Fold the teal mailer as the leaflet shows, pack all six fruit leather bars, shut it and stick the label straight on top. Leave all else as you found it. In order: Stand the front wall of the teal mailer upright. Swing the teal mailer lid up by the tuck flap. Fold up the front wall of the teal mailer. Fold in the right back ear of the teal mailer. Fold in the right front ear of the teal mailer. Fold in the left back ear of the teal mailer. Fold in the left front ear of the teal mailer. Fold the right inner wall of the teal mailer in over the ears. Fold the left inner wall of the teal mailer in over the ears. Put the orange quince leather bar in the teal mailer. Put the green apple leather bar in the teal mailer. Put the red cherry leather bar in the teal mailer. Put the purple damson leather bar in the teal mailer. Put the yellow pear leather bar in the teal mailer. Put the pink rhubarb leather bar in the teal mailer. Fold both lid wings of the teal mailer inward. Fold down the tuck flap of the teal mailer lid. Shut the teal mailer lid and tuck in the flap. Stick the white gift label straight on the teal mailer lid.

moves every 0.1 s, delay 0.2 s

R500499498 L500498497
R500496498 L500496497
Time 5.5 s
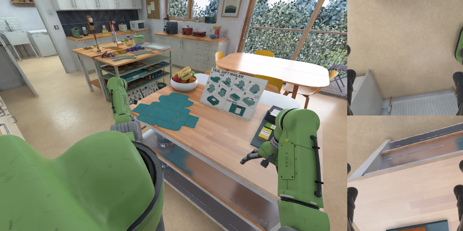C537 R585629330500600500439500579126t518426647i518574647m482574647r482426647e561594261 L428644422500600500560500420126t518574647i518426647m482426647r482574647e452600351 E552537

R500490498e500491502 L500490498e500490501
R500482498e500484502 L500481498e500482501
R500475498e500477502 L500474497e500477501
R499476497e500477502 L500475496e500477501
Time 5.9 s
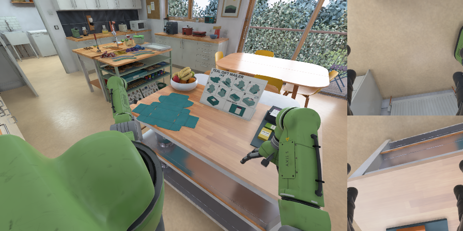C537 R585628330500600500439500579126t518426647i518574647m482574647r482426647e561594261 L428643422500600500560500420126t518574647i518426647m482426647r482574647e452600351 E552537

R499477497e500478502 L500477497e500477501
R499481498e500481502 L500480497e500479501
R500481499e500481502 L501480498e500479501
R500481498e500482502 L501480498e500480500
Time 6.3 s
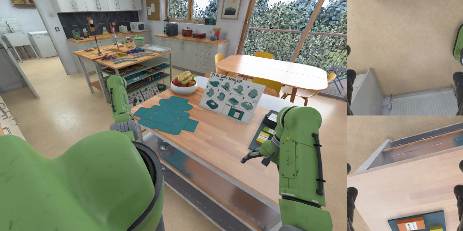C537 R585627330500600500439500579126t518426647i518574647m482574647r482426647e561593262 L428642422500600500560500420126t518574647i518426647m482426647r482574647e452600351 E552537

R500482497e500483501 L500481497e500481500
R500486497e500486501 L500485496e500482500
R499492498 L500492497e501487500
hold
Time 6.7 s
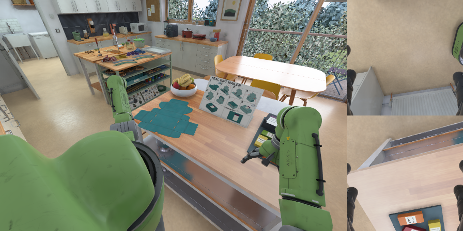C537 R585627330500600500439500579126t518426647i518574647m482574647r482426647e561592261 L428642422500600500560500420126t518574647i518426647m482426647r482574647e452599351 E552537

hold
L500498498
hold
hold
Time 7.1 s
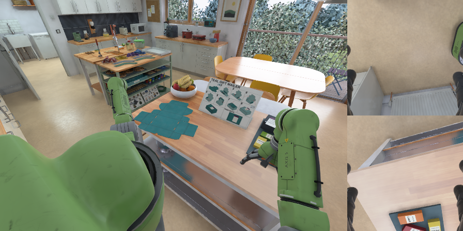C537 R585629330500600500439500580126t518426647i518574647m482574647r482426647e561594262 L428644422500600500560500420126t518574647i518426647m482426647r482574647e452599351 E552537

B500502500
B501505501
B502510502
B503514503
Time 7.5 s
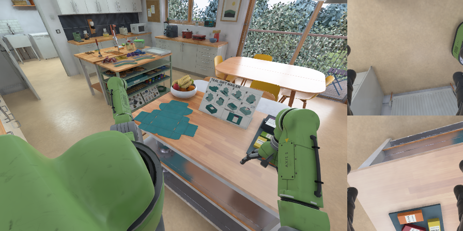C537 R585629330500600500439500579126t518426647i518574647m482574647r482426647e560594262 L428644422500600500560500420126t518574647i518426647m482426647r482574647e452599351 E552537

B504518503
B505521504
B505525505
B505528505
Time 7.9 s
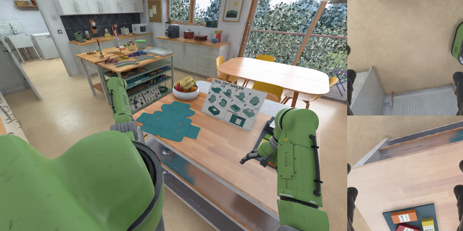C537 R584629330500600500439500579126t518426647i518574647m482574647r482426647e561594261 L428644423500600500560500420126t518574647i518426647m482426647r482574647e452599350 E552537

R500499497 B506532505
B507535506
B508538507
B508541508
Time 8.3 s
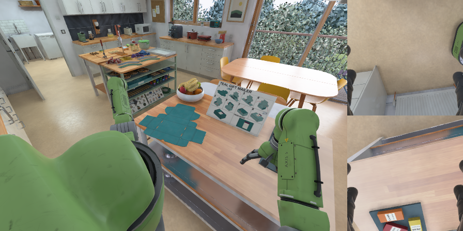C537 R584629330500600500439500579126t518426647i518574647m482574647r482426647e561594260 L428644423500600500560500420126t518574647i518426647m482426647r482574647e453599350 E552537

B509544508
B509546509
B510549509
B510550509
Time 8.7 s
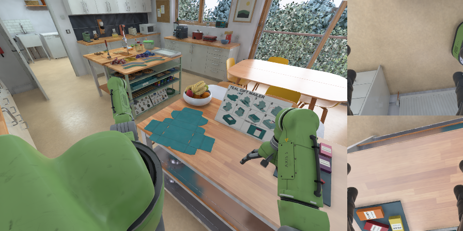C537 R585629330500600500439500579126t518426647i518574647m482574647r482426647e562594259 L428644422500600500560500420126t518574647i518426647m482426647r482574647e453599349 E552537

B510552509
B510554510
B511555510
B511555511
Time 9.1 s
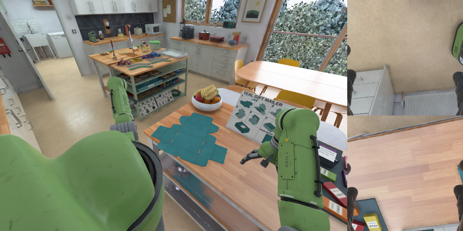C537 R585629330500600500439500579126t518426647i518574647m482574647r482426647e560594262 L428644422500600500560500420126t518574647i518426647m482426647r482574647e452599351 E552537

B511556511
B511556510
B511557510
B511557510
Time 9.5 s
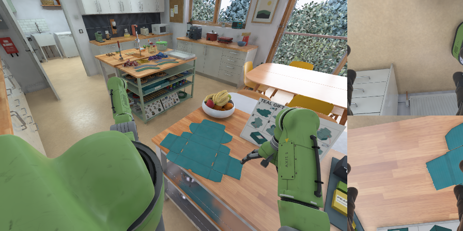C537 R585629330500600500439500579126t518426647i518574647m482574647r482426647e562594258 L428644422500600500560500420126t518574647i518426647m482426647r482574647e454599348 E552537

B511556511
B511554510
B511554510
B510553510
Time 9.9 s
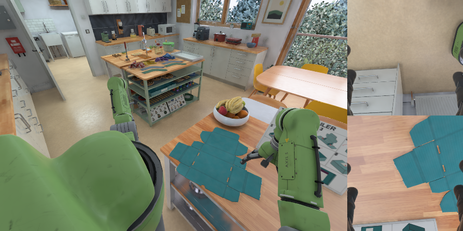C537 R585629330500600500439500579126t518426647i518574647m482574647r482426647e562594258 L428644422500600500560500420126t518574647i518426647m482426647r482574647e454599348 E552537

B510551510
B510549509
B509547508
B508544508
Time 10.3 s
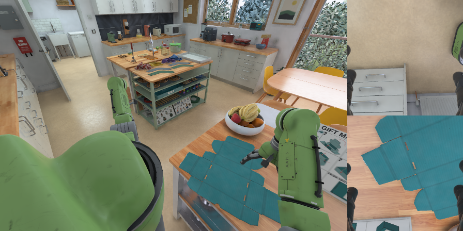C537 R585629330500600500439500579126t518426647i518574647m482574647r482426647e562594258 L428644422500600500560500420126t518574647i518426647m482426647r482574647e454599348 E552537

B508542508
B508538507
B507535506
B507533506
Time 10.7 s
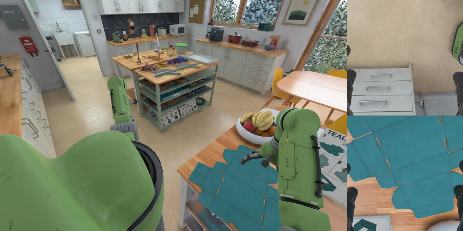C537 R585629329500600500439500579126t518426647i518574647m482574647r482426647e562594259 L428644422500600500560500420126t518574647i518426647m482426647r482574647e454599348 E552537

B506530506
B505526505
B504522504
B504518503
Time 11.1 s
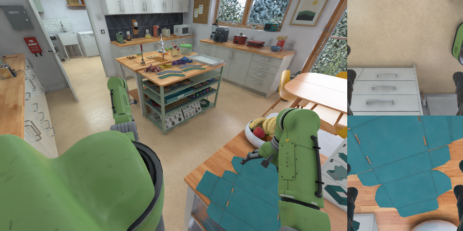C537 R585629329500600500439500579126t518426647i518574647m482574647r482426647e561594261 L428644422500600500560500420126t518574647i518426647m482426647r482574647e452599350 E552537

B503514503
B502510502
B502507501
hold
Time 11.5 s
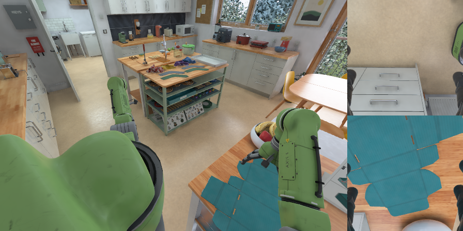C537 R585629329500600500439500579126t518426647i518574647m482574647r482426647e561594260 L428644422500600500560500420126t518574647i518426647m482426647r482574647e453600350 E552537

hold
hold
hold
hold
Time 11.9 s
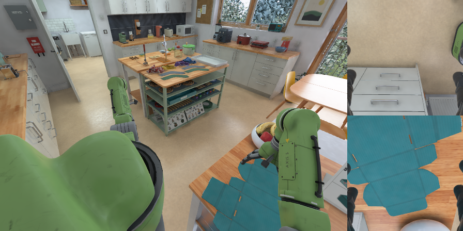C537 R585629329500600500439500579126t518426647i518574647m482574647r482426647e561594261 L428644422500600500560500420126t518574647i518426647m482426647r482574647e452599350 E552537

hold
hold
hold
hold
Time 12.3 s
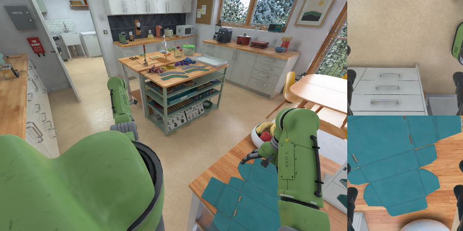C537 R585629330500600500439500579126t518426647i518574647m482574647r482426647e561594261 L428644422500600500560500420126t518574647i518426647m482426647r482574647e452599351 E552537

hold
E492503
E470510
E438521
E404533
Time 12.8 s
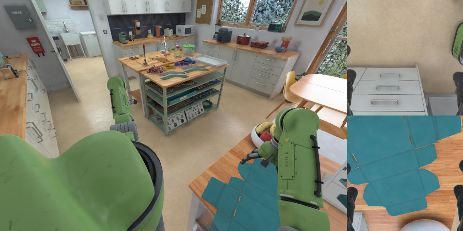C537 R584629330500600500439500579126t518426647i518574647m482574647r482426647e560594262 L427644422500600500561500421126t518574647i518426647m482426647r482574647e451599350 E552537

E379542
E367546
E371545
E389538
